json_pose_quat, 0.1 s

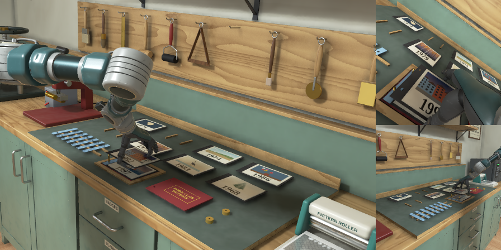R 275 -466 76, 11 8 -99, 71 -70 2, 96, tips 15 -13 123, 24 125 114, 3 114 125, -15 127 113, -28 76 109. Base. Camera -1007 -529 612, 95 -9 -31, -7 -100 6
{"arm": {"position": [0.275, -0.466, 0.076], "rotation": [0.015, -0.920, -0.385, -0.067], "gripper": 0.096, "thumb": [0.015, -0.013, 0.123], "index": [0.024, 0.125, 0.114], "middle": [0.003, 0.114, 0.125], "ring": [-0.015, 0.127, 0.113], "little": [-0.028, 0.076, 0.109]}, "base": [0.000, 0.000, 0.000]}

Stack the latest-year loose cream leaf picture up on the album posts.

{"arm": {"position": [0.284, -0.456, 0.075], "rotation": [0.012, -0.920, -0.386, -0.071], "thumb": [0.014, -0.010, 0.123], "index": [0.023, 0.127, 0.113], "middle": [0.004, 0.111, 0.126], "ring": [-0.015, 0.127, 0.112]}}
